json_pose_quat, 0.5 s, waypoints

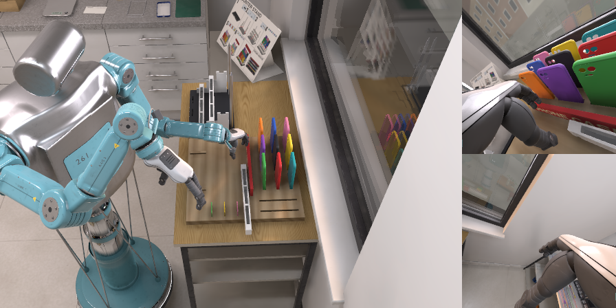R 538 -73 607, 0 0 -100, 100 0 0, 96, tips 15 -12 123, 21 106 124, 4 106 125. L 355 499 119, 10 9 -99, -6 -99 -10, 66, tips 15 -6 125, 21 -89 126, 4 -87 126. Base. Camera 989 -552 1466, -36 56 -75, 84 54 0
{"right": {"position": [0.538, -0.073, 0.607], "rotation": [0.000, -0.707, -0.707, -0.001], "gripper": 0.096, "thumb": [0.015, -0.012, 0.123], "index": [0.021, 0.106, 0.124], "middle": [0.004, 0.106, 0.125]}, "left": {"position": [0.355, 0.499, 0.119], "rotation": [0.049, -0.997, 0.034, -0.051], "gripper": 0.066, "thumb": [0.015, -0.006, 0.125], "index": [0.021, -0.089, 0.126], "middle": [0.004, -0.087, 0.126]}, "base": [0.000, 0.000, 0.000]}

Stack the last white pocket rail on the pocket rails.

{"left": {"position": [0.409, 0.407, 0.126], "rotation": [-0.024, -0.963, 0.268, 0.001], "gripper": 0.048, "thumb": [0.015, -0.015, 0.124], "index": [0.021, -0.077, 0.126], "middle": [0.004, -0.079, 0.126]}}
